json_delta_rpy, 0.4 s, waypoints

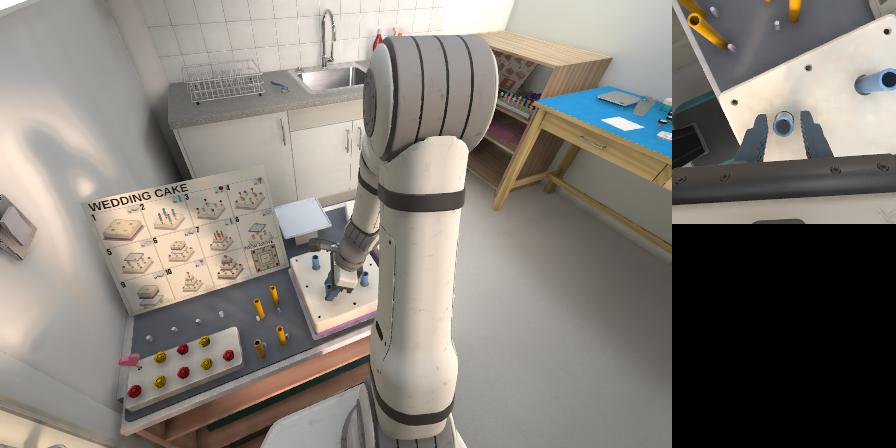R 404 -17 106, 11 33 -94, 95 -31 0, 35. Base. Camera 1 121 744, 68 -26 -69, -36 -93 0

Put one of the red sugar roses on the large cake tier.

{"arm": {"position": {"x": 0.0, "y": 0.1, "z": 9.1}, "rotation": {"roll": 0.0, "pitch": -0.1, "yaw": 0.0}, "grip": 0.36}}
